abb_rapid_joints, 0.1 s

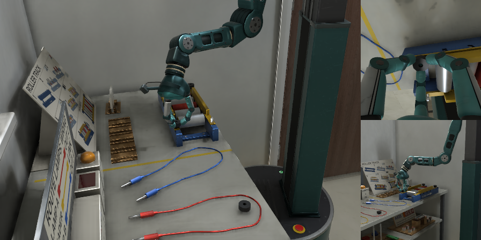R joints -37 8 83 22 -57 144, 384 275 72, 0 0 -100, -39 -92 0, 23, tips 0 -20 150, 16 9 151, -18 11 151. Torso joints 749. Base. Camera 276 1278 603, 8 -88 -46, -100 -7 -5
MoveAbsJ [-37.3,8.4,83.3,22.2,-57.5,144.1], vmax, fine, tool0;
g_MoveTo 23.1;
Set_thumb [0.0,-19.5,150.4];
Set_index [16.3,9.4,150.6];
Set_middle [-18.4,10.6,151.2];
Set_torso [748.8];
Set_base [0.0,0.0,0.0];

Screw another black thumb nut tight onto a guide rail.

MoveAbsJ [-37.4,8.4,83.3,21.7,-57.2,144.8], vmax, fine, tool0;
g_MoveTo 9.7;
Set_thumb [0.0,-17.6,149.5];
Set_index [13.3,7.4,149.1];
Set_middle [-14.9,8.1,149.8];
Set_base [-0.1,0.0,0.0];
